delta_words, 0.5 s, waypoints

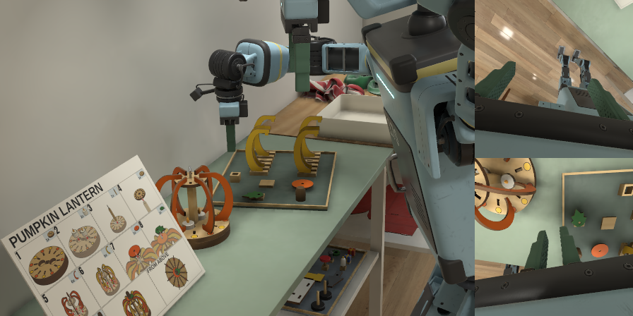R -45 624 1702, -1 100 0, 1 0 100, 19. L 82 281 1075, 0 100 0, 0 0 100, 110. Base. Camera 812, -2 36 93, 100 5 0

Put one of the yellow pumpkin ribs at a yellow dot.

R right 54 up 9 away 180 cw 9 tipright 1 L right 0 B500500500
